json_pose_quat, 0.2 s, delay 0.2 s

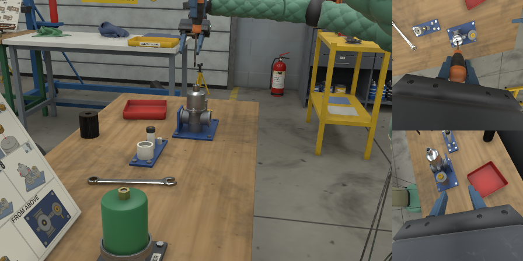R 836 -247 226, -1 66 -75, 100 1 0, 50. L 746 -40 374, 0 0 -100, -34 -94 -1, 29. Camera 399 1098 467, 27 -89 -36, -95 -30 2
{"right": {"position": [0.836, -0.247, 0.226], "rotation": [0.252, -0.659, -0.664, -0.248], "gripper": 0.050}, "left": {"position": [0.746, -0.040, 0.374], "rotation": [0.002, -0.985, 0.171, -0.001], "gripper": 0.029}}

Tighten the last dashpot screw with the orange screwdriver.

{"left": {"position": [0.748, -0.067, 0.360], "rotation": [0.000, -0.960, -0.279, 0.000], "gripper": 0.000}}
